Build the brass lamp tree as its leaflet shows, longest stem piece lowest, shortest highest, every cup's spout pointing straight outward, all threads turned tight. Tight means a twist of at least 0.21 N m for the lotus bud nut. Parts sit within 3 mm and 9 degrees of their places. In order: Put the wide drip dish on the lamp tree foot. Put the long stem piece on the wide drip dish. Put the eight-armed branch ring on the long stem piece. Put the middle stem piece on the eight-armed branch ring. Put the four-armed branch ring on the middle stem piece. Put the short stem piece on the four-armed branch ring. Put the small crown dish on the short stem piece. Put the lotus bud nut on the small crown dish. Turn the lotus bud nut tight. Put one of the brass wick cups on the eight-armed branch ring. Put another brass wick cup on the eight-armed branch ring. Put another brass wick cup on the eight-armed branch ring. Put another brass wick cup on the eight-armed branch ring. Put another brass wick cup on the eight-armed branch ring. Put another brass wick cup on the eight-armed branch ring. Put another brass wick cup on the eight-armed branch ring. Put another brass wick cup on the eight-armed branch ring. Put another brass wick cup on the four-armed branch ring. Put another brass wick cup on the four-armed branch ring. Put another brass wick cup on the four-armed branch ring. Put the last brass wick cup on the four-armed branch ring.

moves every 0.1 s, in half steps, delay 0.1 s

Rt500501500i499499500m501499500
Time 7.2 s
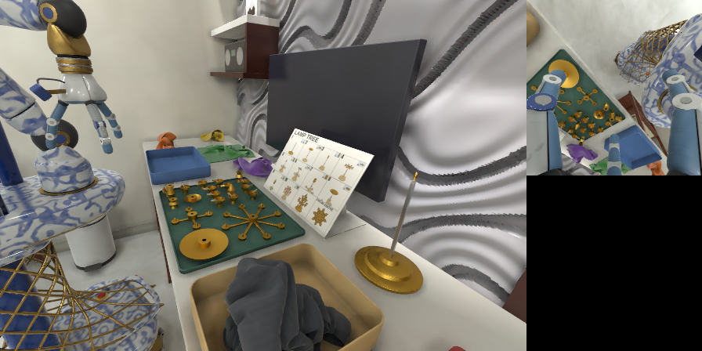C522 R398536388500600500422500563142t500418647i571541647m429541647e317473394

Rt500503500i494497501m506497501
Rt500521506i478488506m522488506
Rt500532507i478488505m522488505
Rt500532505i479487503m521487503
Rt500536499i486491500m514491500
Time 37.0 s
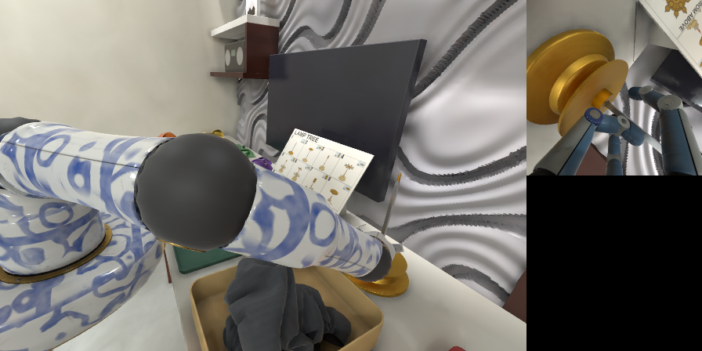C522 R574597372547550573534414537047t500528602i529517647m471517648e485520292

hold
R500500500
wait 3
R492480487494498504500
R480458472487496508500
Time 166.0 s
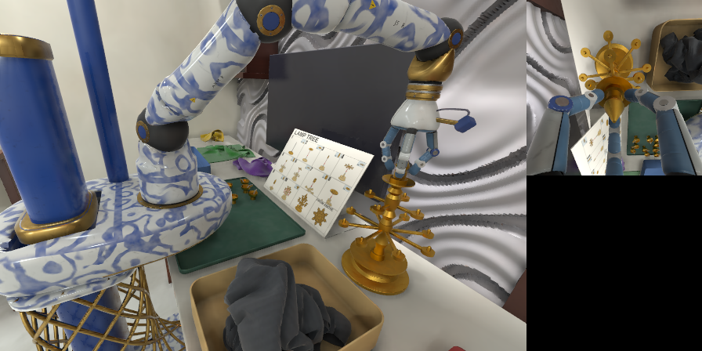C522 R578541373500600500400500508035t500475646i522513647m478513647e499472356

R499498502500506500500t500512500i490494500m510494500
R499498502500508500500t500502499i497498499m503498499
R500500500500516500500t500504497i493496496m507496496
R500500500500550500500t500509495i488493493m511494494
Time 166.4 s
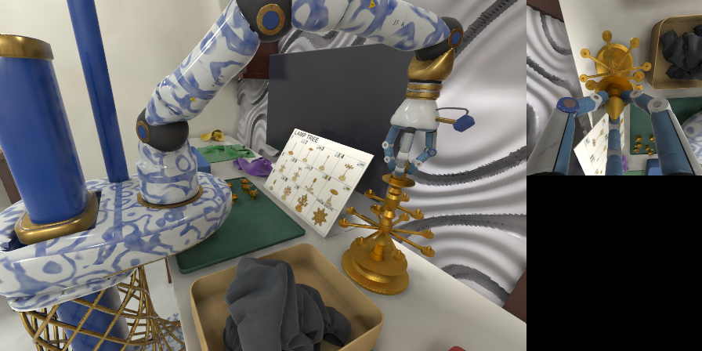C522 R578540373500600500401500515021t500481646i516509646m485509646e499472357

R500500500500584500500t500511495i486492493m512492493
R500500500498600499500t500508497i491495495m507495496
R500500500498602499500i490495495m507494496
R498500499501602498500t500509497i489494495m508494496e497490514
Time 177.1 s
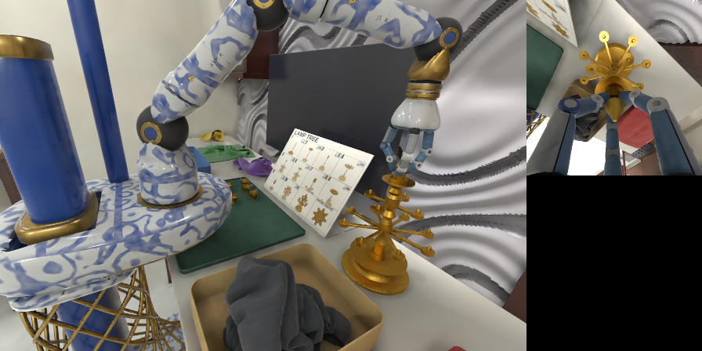C522 R578540373500600500557500418018t500483646i516507646m484505646e498465378

R499502497500486500500t500499500i501501500m498501500
R501502498499466502500t500498500i501502500m498502500
R501500498499454502500t500494500i505504500m494505500
R500500500500470500500t500492500i507505500m495506500
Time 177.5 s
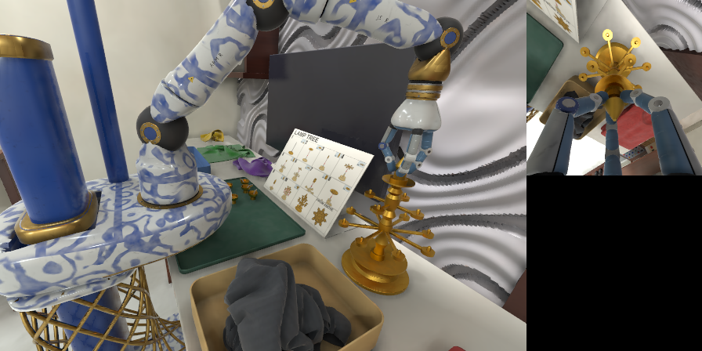C522 R578541373499600500574500433025t500479646i518510646m481507646e498465377

Ri505504500m496506500
R500500500500498500500t500497500i502502500
hold
hold
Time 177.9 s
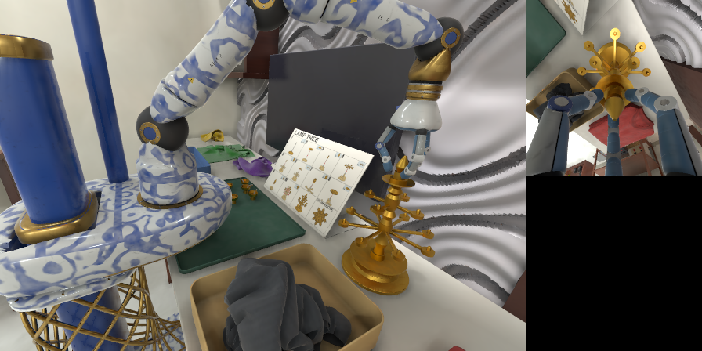C522 R578541373499600499577500437036t500474646i523513646m477512646e498465377

Rt500503500i498499500m503499500
Rt500509500i493496500m508496500
Rt500512500i490494500m510495500
Rt500512500i490494500m510494500
Rt500502499i498499499m503499499
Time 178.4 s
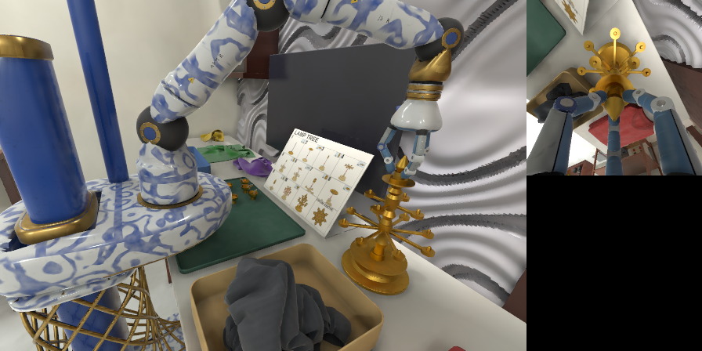C522 R578541373499600500577500436021t500482647i517510647m485509647e498465377

Rt500510493i486491491m513493491
Rt500519487i475485481m523487482
Rt500520488
Rt500515492i482489489m515490490
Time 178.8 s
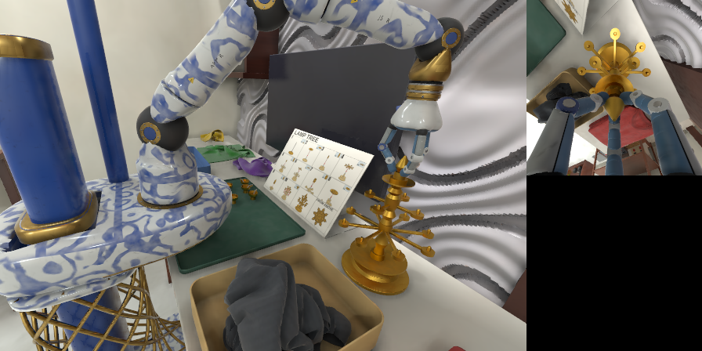C522 R578541373499600500577500436016t500483645i514509645m488507644e498465377

R501498503500504500500
R500498504498508499500i483488489
hold
R500498504500502500500t500517490i480487486m518488487
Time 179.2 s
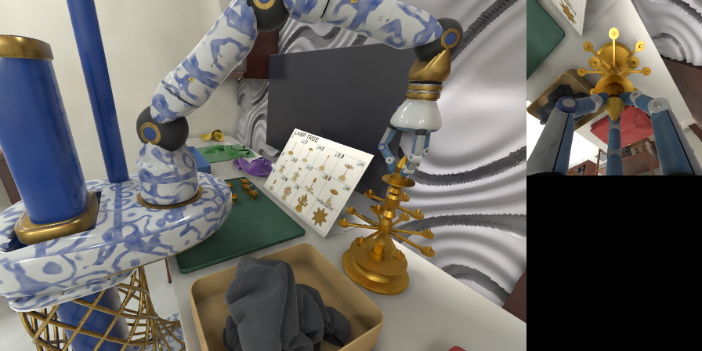C522 R578541373499600499575500434016t500483645i514509645m488508645e498465377

Rt500520489i477485484m521486485
Rt500522487i475483481m523485482
hold
Rm523484482
R501498503500504500500
R501498503500514500500
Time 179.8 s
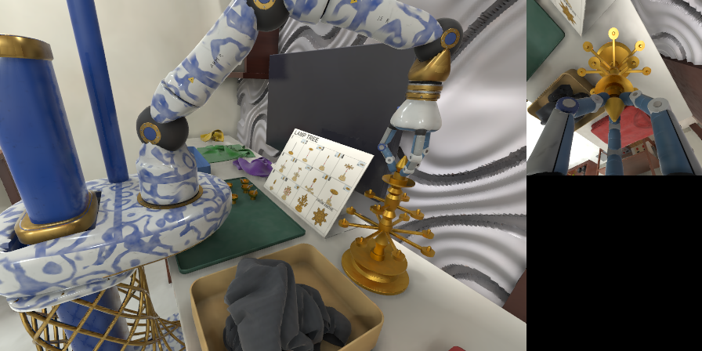C522 R578541373499600499574500433015t500484645i514508645m488508644e498465377

R500498504501522498500
R500498504501526498500
R500498504500528500500
R502498505500530500500m519483484
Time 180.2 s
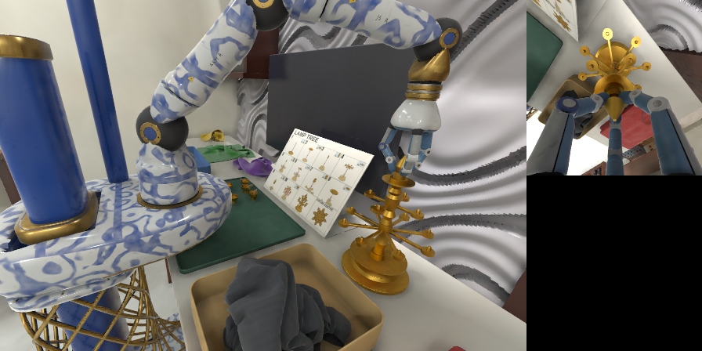C522 R578541373500600499561499421015t500484645i516506645m490509644e498465378

R502498505500530500500
R502498505501528498500i472487481m518481484
R502498505501526498500
R502498505500520500500m517480484
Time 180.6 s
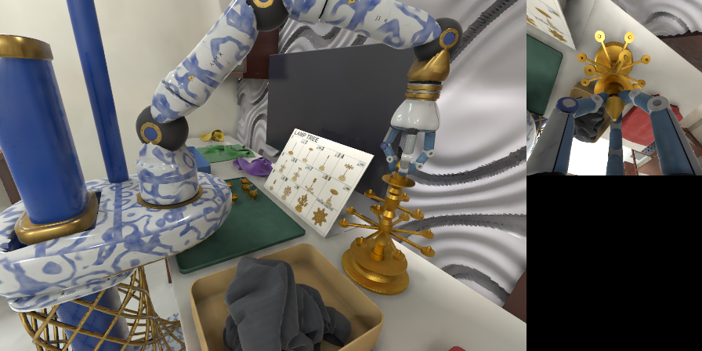C522 R578541373500600499542499409015t500484645i516506645m491509644e498465379

R503498503500514500500
R503498503500512500500
R500500500500500500500i471488480m516479484
hold
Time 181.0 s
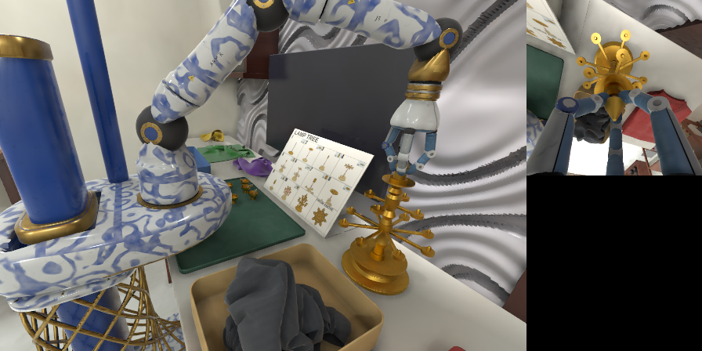C522 R578541373499600499539499408015t500484645i516506645m490509644e498465379

hold
Rt501521487i471488480m516478484
hold
Rt501521488i473488481m516479485
Rt500510495i486495492m509491494
Rt500500501i499500500m500501500
Rt500499500i501500500m499501500
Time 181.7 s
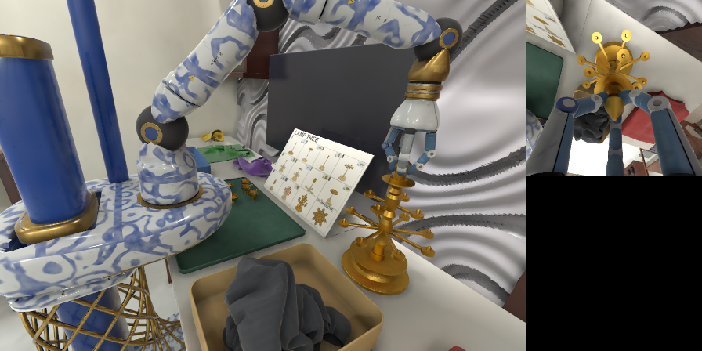C522 R578541373499600499540499408017t500483645i517507645m490510644e498465379

Rt500499500i501501500m499500500
Rt500498499m498500499
Rt500497500i502501500m497500500
Rt500494501i504504501m492502501
Rt500494501i504505501m491502502
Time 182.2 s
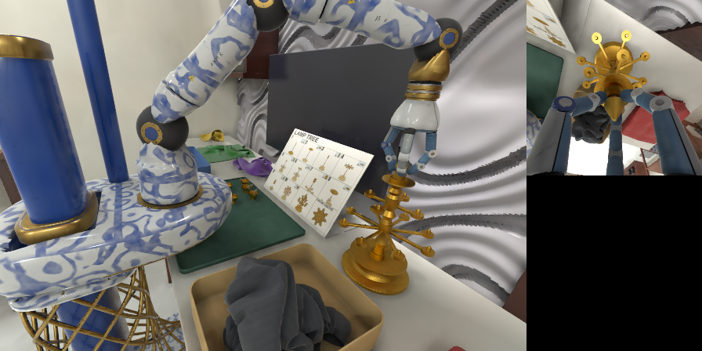C522 R578541373499600499539499408025t500478646i520508646m485511645e498465379

Rt500496501
Rm496501501
R500492500
R500478500
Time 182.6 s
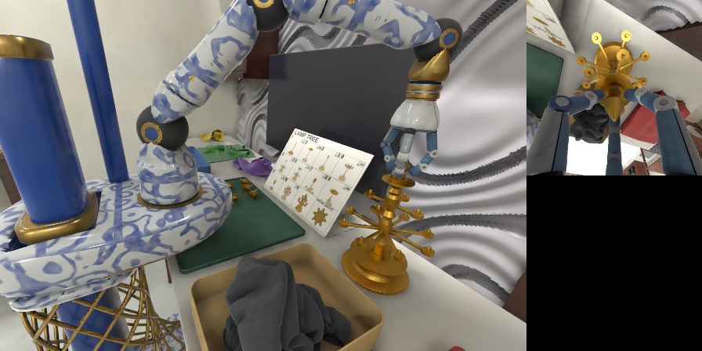C522 R578540373499600499539499408035t500474647i522512646m479513646e498465379

R500470500
R500470500
R500466500
R500460500
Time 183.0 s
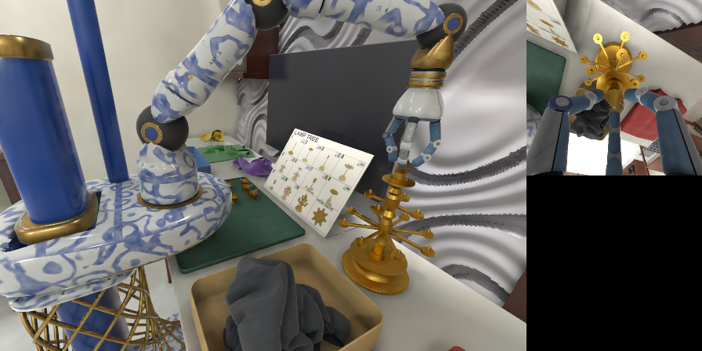C522 R578533373500600499539499408035t500474647i523512646m478513646e497464380

R495460507500494500500m499500500
R484460517500486500500
R467472534500472500500
R450496549500456500500
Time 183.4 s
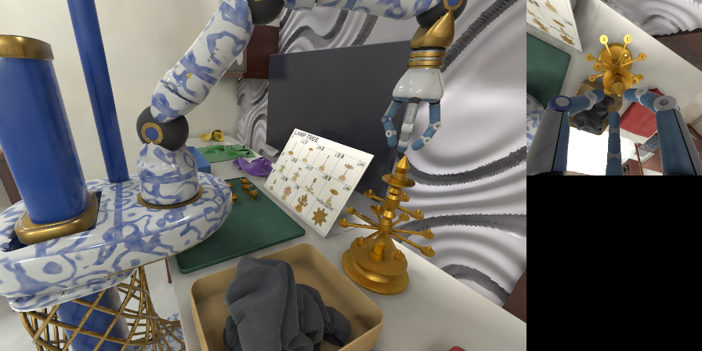C522 R572526378500600499554499416036t500474647i523512646m478513646e493460381

R435520564499444502500
R427536574501436503500
R423544579502432501500
R423548579502432501500
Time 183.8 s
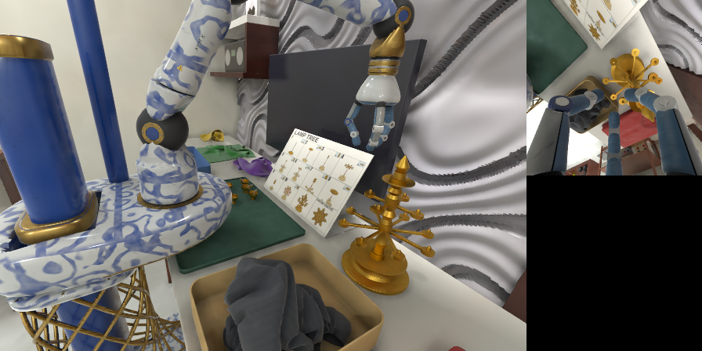C522 R558533392501600499584499446036t500474647i523512646m478513646e479451385

R423550579501432503500
R423552579499432502500
R421552578499432502500
R421550578501432503500
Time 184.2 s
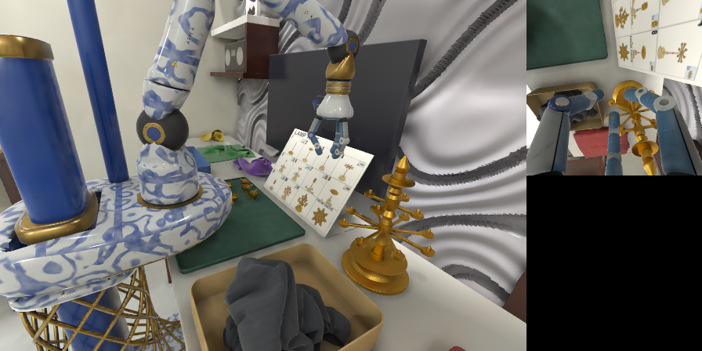C522 R541545409501600498600499496036t500474647i523512646m478513646e470447388

R425550577502434501500
R423552577502432501500
R423552577501432503500
R423552579501432503500
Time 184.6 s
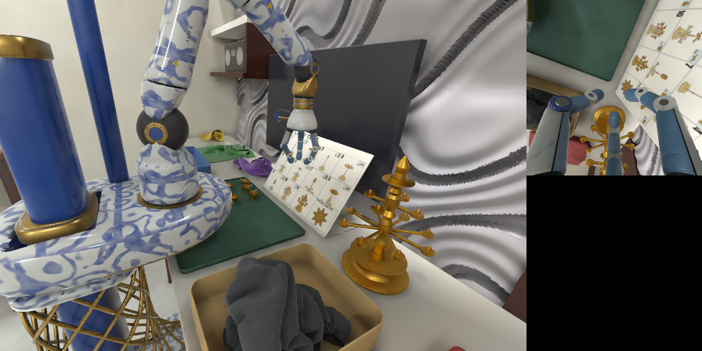C522 R523556426501600499589500546036t500474647i523512646m478513646e467447392

R425552577502434501500
R423552577502434501500e522510520
R421554578501432503500
R423552577501432503500
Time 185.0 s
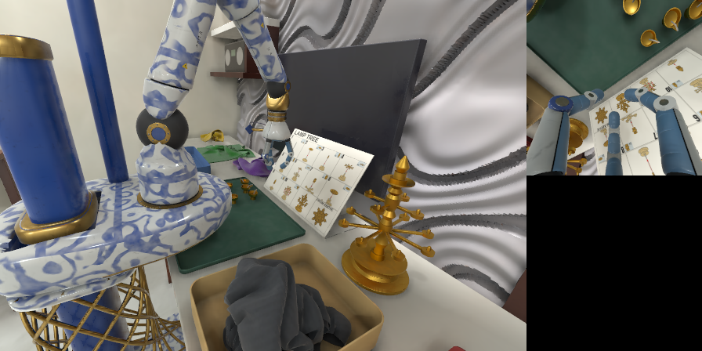C522 R506568443501600499554500584036t500474647i523512646m478513646e471449397

R423552579502432501500
R421552576502432501500
R421554576502434501500
R423554579502434501500
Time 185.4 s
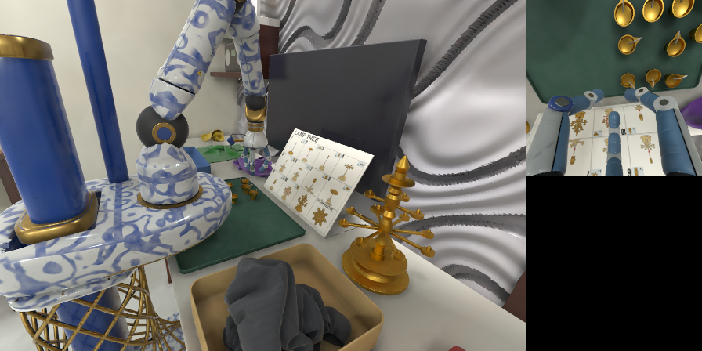C522 R489580460500600499505500600036t500474647i523512646m478513646e478455410

R423552579502432501500
R423552577502432501500
R426550571502436501500
R432546565500442500500
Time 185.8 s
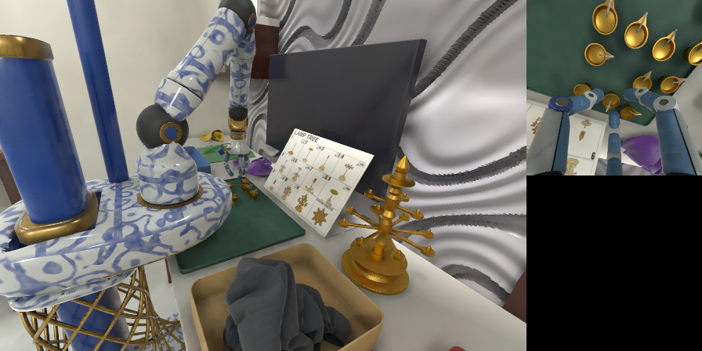C522 R470593479500600499450500587036t500474647i523512646m478513646e481465428

R448536552500454500500
R465524538502468501500
R482512518502482501500
R493504506
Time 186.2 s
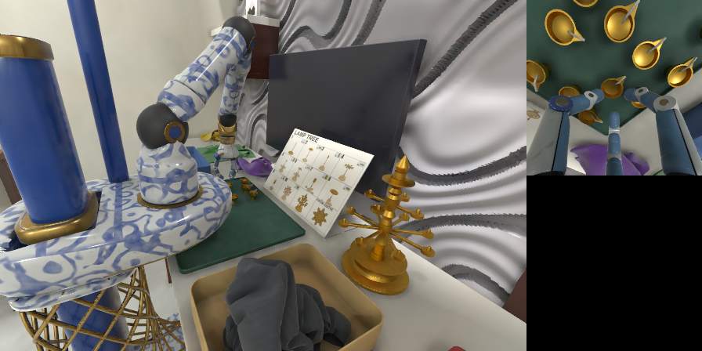C522 R463598485500600499433501574036t500474647i523512646m478513646e481473437

hold
hold
hold
hold
hold
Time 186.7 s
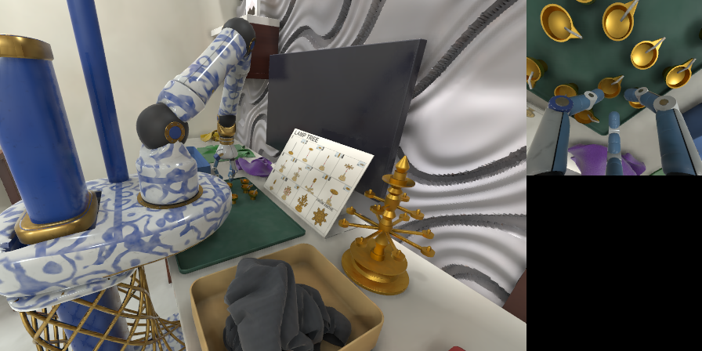C522 R463598485500600499433500574036t500474647i523512646m478513646e481473437

Rt500484500i497499500m503499500
Rt500483500
Rt500486500
hold
hold
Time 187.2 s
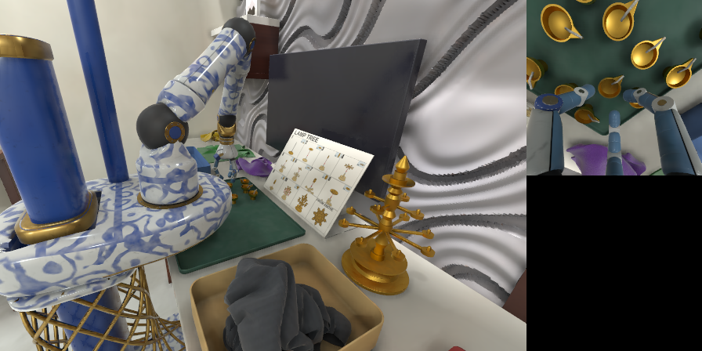C522 R463598485500600500433500574043t500458647i520511646m480512646e481472437

hold
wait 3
R498506499
R497512497
R495520496
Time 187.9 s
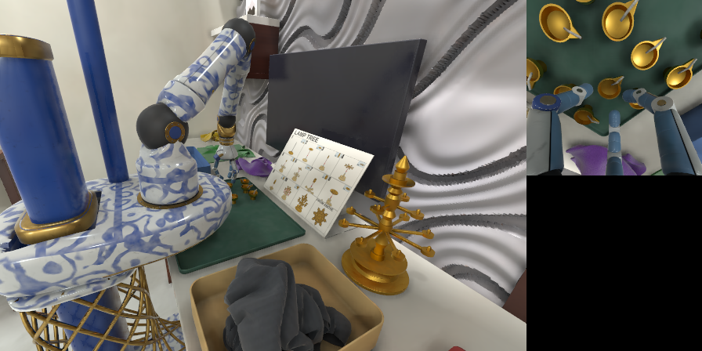C522 R463599485500600499433500574043t500457647i520511646m480512646e480473438

R495526496
R497528497e501516513
R499522497e502514512
R501514498e501508509
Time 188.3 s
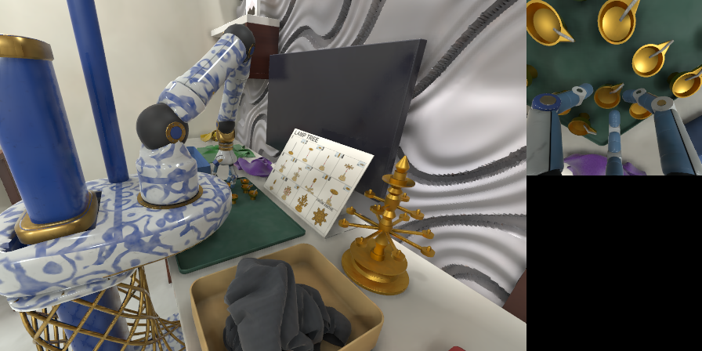C522 R462605485500600499433500574043t500457647i520511646m480512646e480476441

R500510500e500504506
Re499502502
hold
hold
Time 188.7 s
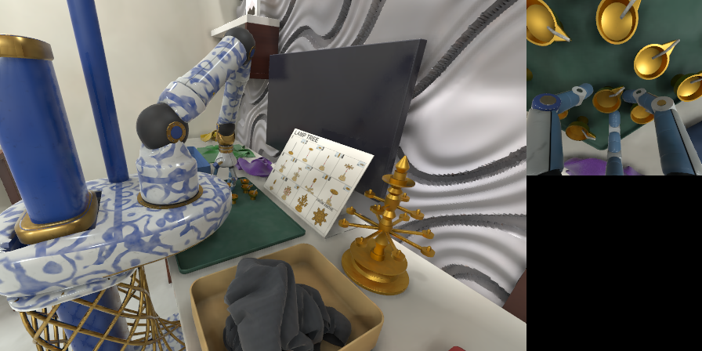C522 R462606485500600500433500574043t500457647i520511646m480512646e480477442

hold
Rt500509500i492495500m508495500
hold
hold
Rt500505500i495497500m504497500
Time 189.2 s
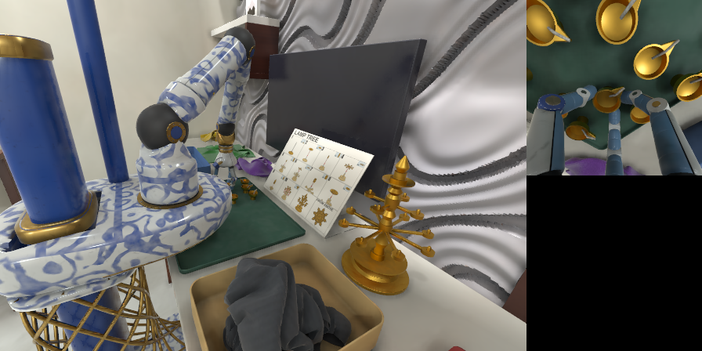C522 R462606485500600500433500574032t500463647i515509648m485509647e480477442

Rt500508499i492496498m507496499
Rt500510498i489494497m509494498
Rt500512496i487492494m511492495
Rt500514495i486491492m513491493
R501502498501500498500t500515494i486490491m514490491
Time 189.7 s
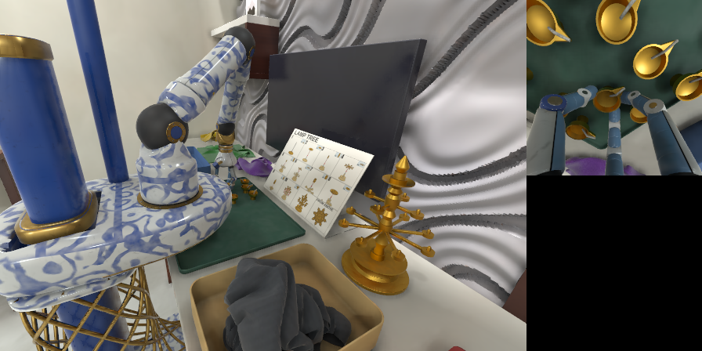C522 R462606485500600500433500574030t500464647i514509649m486508649e480477442

hold
R500502500500500500500
hold
R500496500
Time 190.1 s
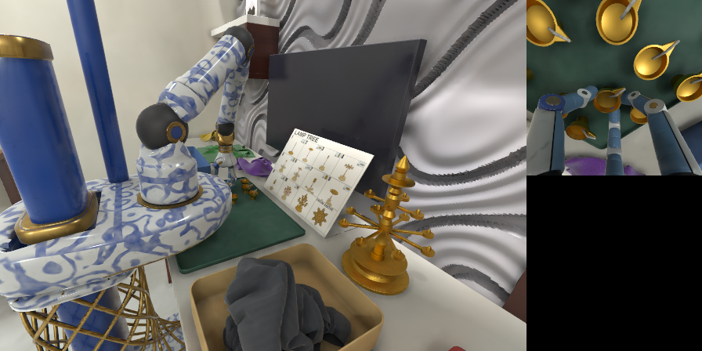C522 R462606484500600500433500574029t500465646i513509648m486508648e480477442

R503480499
R507460494500504500500
R524446478500512500500
R546442461500518500500
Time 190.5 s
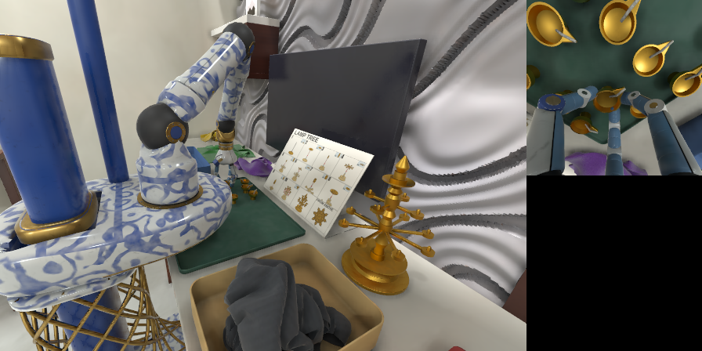C522 R463600483500600500435500576029t500465646i513509648m486508648e480471436

R572446441500528500500
R586454427500536500500
R593464421499538502500
R595468420497538501500
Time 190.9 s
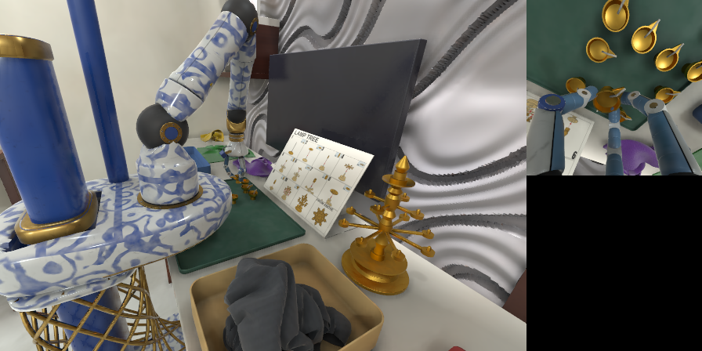C522 R480589470500600501453499588029t500465646i513509648m486508648e484461418

R596470418498538499500
R596470418498538499500
R596470418498540499500
R595472420498540499500e509490437
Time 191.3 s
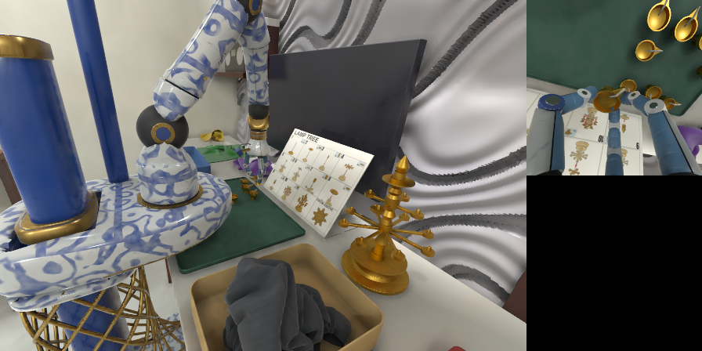C522 R501583452500600500481500598029t500465646i513509648m486508648e485456402

R595474420500538500500e509494441
R596474418500538500500e506498448
R596472418498538499500
R596472418498538499500
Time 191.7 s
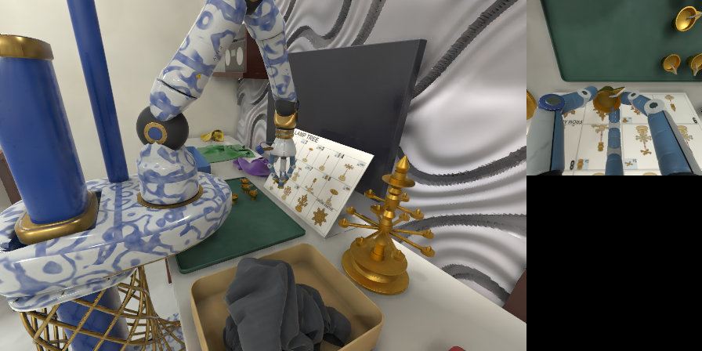C522 R522577434500600501511500599029t500465646i513509648m486508648e487456389

R596474418498538499500
R594474417498540499500
R594474417498540499500
R594476417498538499500
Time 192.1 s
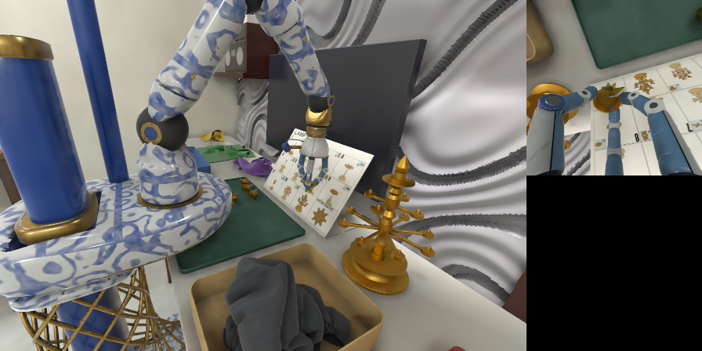C522 R544571416499600500540500592029t500465646i513509648m486508648e490458382

R590482422500534500500
R580488431499532497500
R560494449499524497500
R537498468499514497500
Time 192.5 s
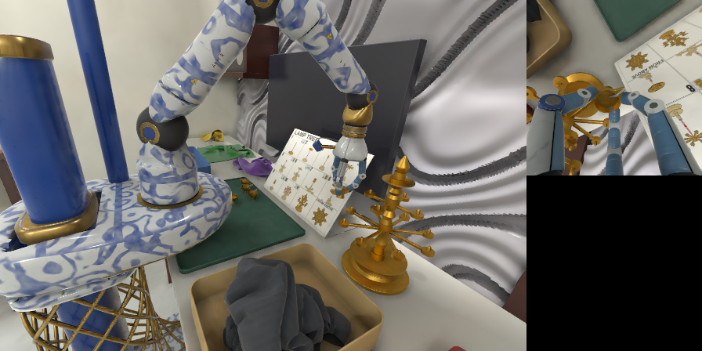C522 R563567399499600501563500577029t500465646i513509648m486508648e497464377

R518498483
hold
R500500500
hold
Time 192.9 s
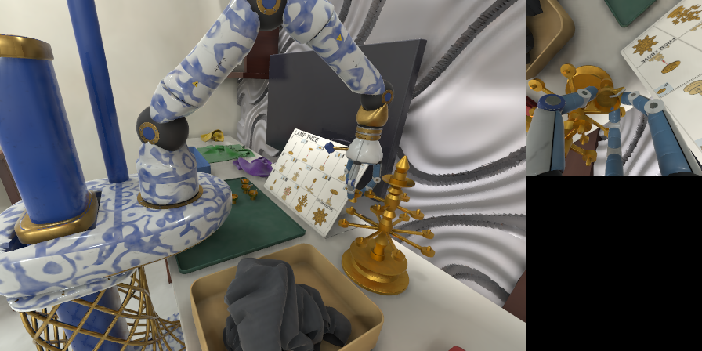C522 R566567397500600500565500576029t500465646i513509648m486508648e498465377

hold
hold
hold
R499500497503498499500
R497504497503496497500
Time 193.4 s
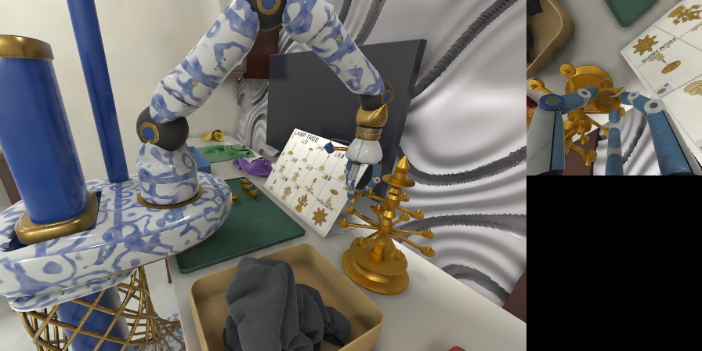C522 R566567397501600501564499576029t500465646i513509648m486508648e498465376

R498508495504494495500
R498512495507494494500
R498514495
R499516497501498498500
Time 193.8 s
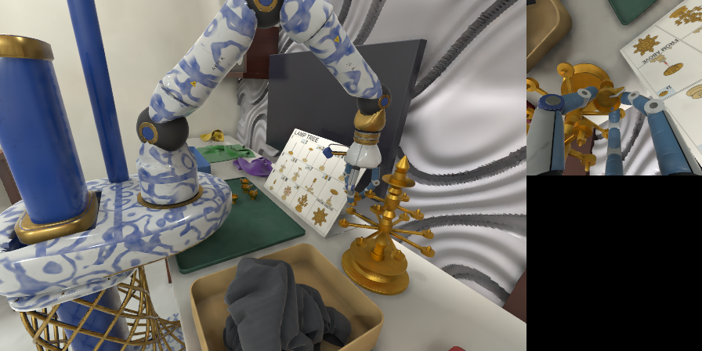C522 R565570396503600505562494578029t500465646i513509648m486508648e497464374

R500516500500498500500
R500514500
R500508500
R500504500
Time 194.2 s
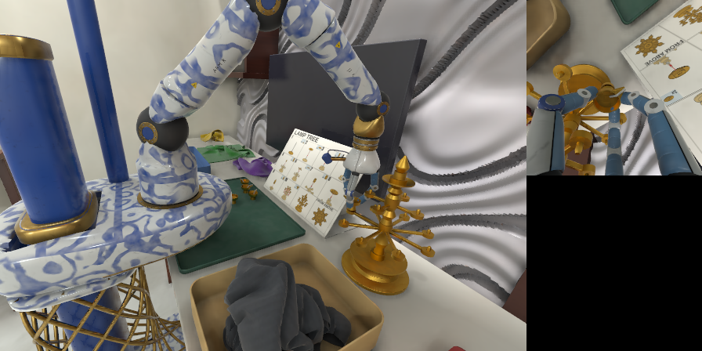C522 R566573396503600505561494579029t500465646i513509648m486508648e498466374

hold
R500500500
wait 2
Rt500487500i508505500m495503500
Rt500481499i510506499m492505500
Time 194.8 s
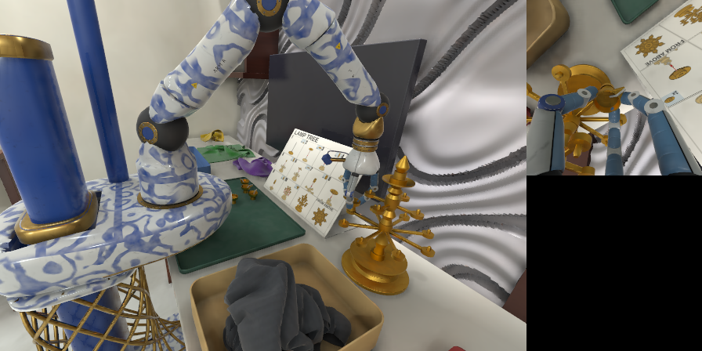C522 R566573396503600505561494579029t500464646i513509648m486508648e499466374

Rt500477498m489507500
Rt500494499i505503500m495503500
Rt500507501i500499500m500499500
Rt500512502i498498500m503498499
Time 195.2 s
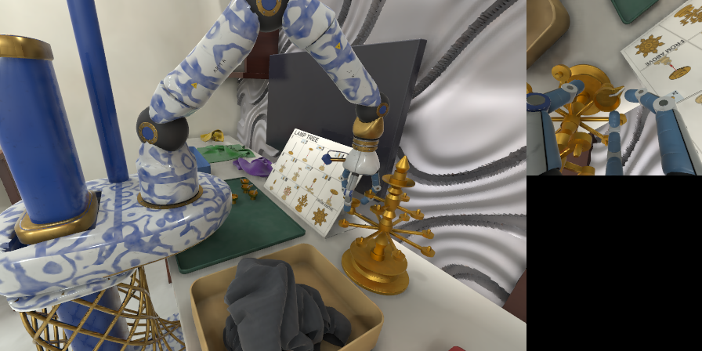C522 R566573396503600505561494579055t500446645i522514647m477513648e499466374

hold
hold
Rt500502500i499499500
hold
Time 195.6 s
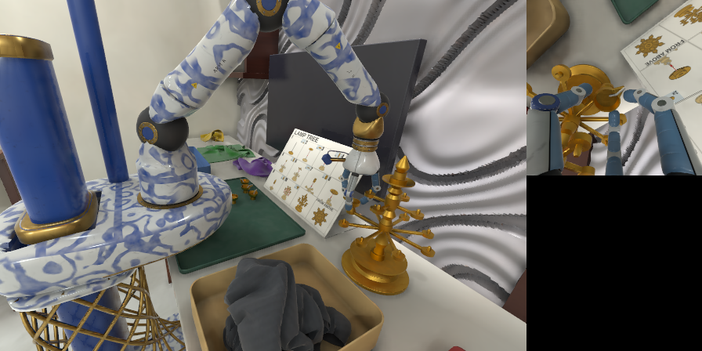C522 R566573396503600505561494579044t500457647i520512647m480512647e499466374

hold
R500480500
R497460501
R485452509
R469458522500498500500
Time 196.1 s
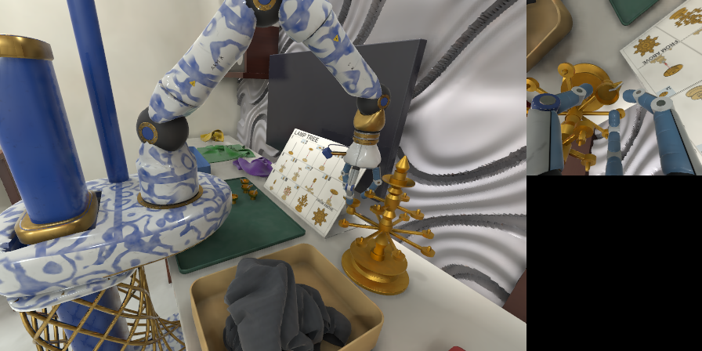C522 R564566397504600505561494579043t500457647i520512647m480511647e495462375

R445478540499494502500e461470510
R421500556499492502500
R406514565499492502500
R400522571499492502500
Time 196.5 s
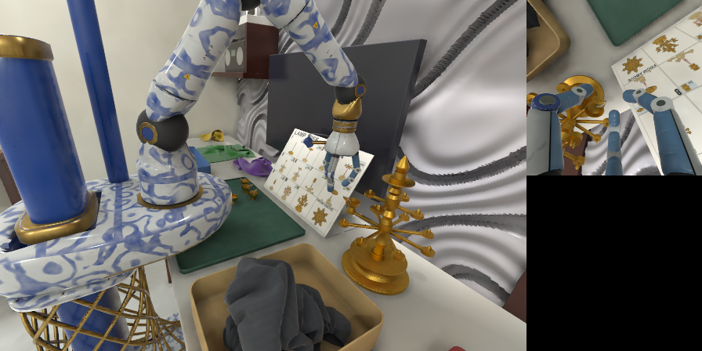C522 R548565408503600504557495582043t500457647i520512647m480512647e485455379

R399528573499492502500
R397530572498492504500
R400532571498490504500
R400532571501490503500
